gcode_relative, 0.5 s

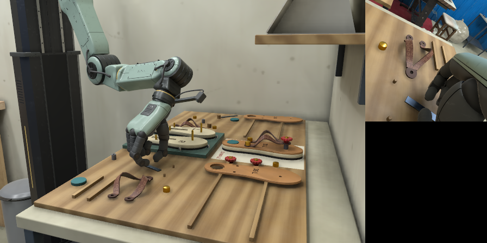R 632 -136 23, 1 0 -100, -6 -100 0, 7, tips 22 38 129, 24 75 131, 8 53 89, -13 48 80. Base. Camera 1212 -689 343, -63 74 -25, 76 65 0

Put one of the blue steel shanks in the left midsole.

G91 G1 X0.8 Y-0.1 Z-11.8 A0.0 B0.0 C0.0 S0.0
M100 (thumb) 0.3 4.7 -0.2
M100 (index) -0.1 -5.2 0.6
